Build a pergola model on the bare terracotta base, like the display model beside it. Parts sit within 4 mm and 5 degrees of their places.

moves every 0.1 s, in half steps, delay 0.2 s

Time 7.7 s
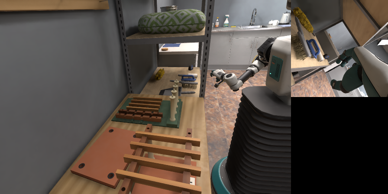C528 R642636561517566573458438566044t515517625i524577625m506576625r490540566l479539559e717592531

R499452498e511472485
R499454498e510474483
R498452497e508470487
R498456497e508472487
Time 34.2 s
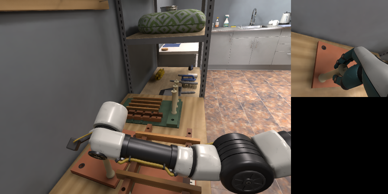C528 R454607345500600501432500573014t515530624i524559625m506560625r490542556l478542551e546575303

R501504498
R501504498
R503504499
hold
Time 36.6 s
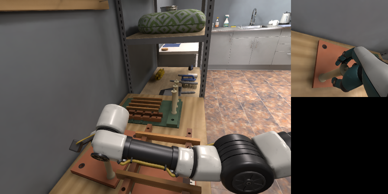C528 R454609345500600500432500573034t515522624i524572626m506572625r490540565l478539559e546576303

R505420503
R523420523500502500500
R547436551500504500500
R566458574500506500500
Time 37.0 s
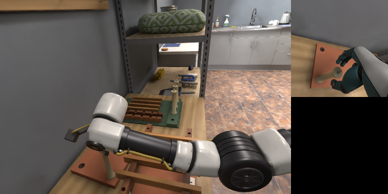C528 R454599346500600500431500573044t515517624i524576626m507577625r490540566l478539559e545573303

R572470587500506500500
R573476588500508500500
R575478589501508498500
R576478587501508498500
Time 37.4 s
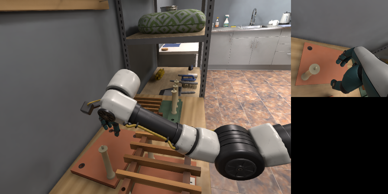C528 R465590359499600500434499575044t515517624i524577626m507577625r490540566l478539559e548576312

R576480587500506500500
R574482586500506500500
R575484589500506500500
R575488589500508500500
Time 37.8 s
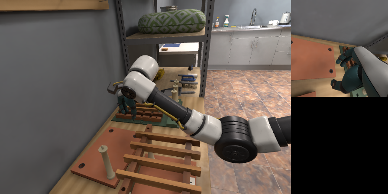C528 R479586377500600500438500578044t515517624i524577626m507577625r490540566l478539559e555580326

R575492589500508500500
R575496589500508500500
R575498589500506500500
R575502589500506500500
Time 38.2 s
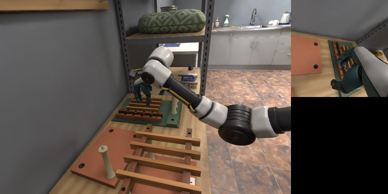C528 R494585395500600500442500581044t515517624i524577626m507577625r490540566l478539559e566580341

R576506587500508500500
R576508587500508500500
R575510589500508500500
R575510589500506500500
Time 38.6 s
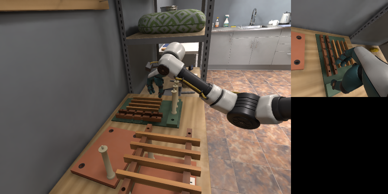C528 R509586413500600500446500584044t515517624i524577626m506577625r490540566l478539559e580578354

R573512588502506501500
R572512582502506501500
R566510574500506500500
R553506559500506500500
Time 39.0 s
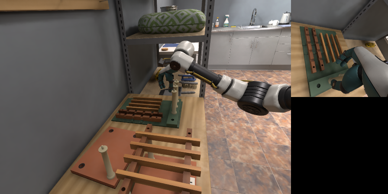C528 R523589431500600499449500586044t515517624i524577626m506577625r490540566l478539559e594573364

R539504544
R522502522
hold
hold
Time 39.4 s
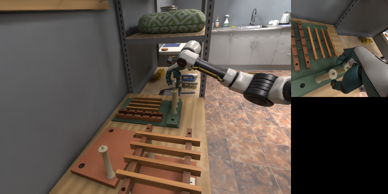C528 R534591444500600499453501588044t515517624i524577626m506577625r490540566l478539559e600568368

hold
hold
R499516495501500498500
R495538492
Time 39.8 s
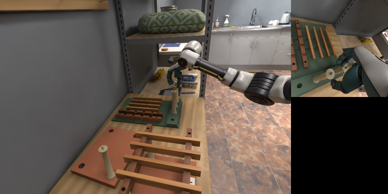C528 R535591446500600500453500588044t515517624i524577626m506577625r490540566l478539559e601568369

R496558491
R499562495
R502558497
R502546497
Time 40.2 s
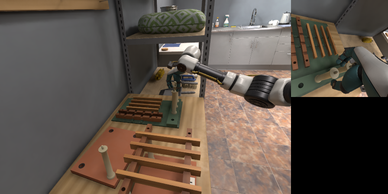C528 R534598445501600500453500588044t515517624i524577626m506577625r490540566l478539559e600570367

R502524497502500501500
hold
hold
Rt500505500i500494500m500495500
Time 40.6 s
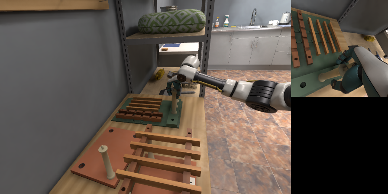C528 R534608445501600500453500588044t515517624i524577626m506577625r490540566l478539559e601574366

hold
Rt500505500i500494500m500495500
Rt500504500i500494500m500495500
Rt500503500i500494500m500495500
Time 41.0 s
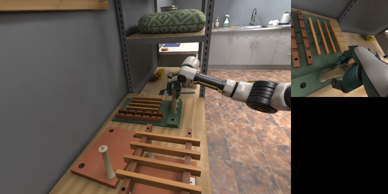C528 R534608445500600500453500588037t515521624i524572626m506573625r490540566l478539559e601574366

Rt500503500i500493499m500495500
Rt500504500i500493499m500495500
Rt500504500i500494500m500495500
Rt500504500m500495500
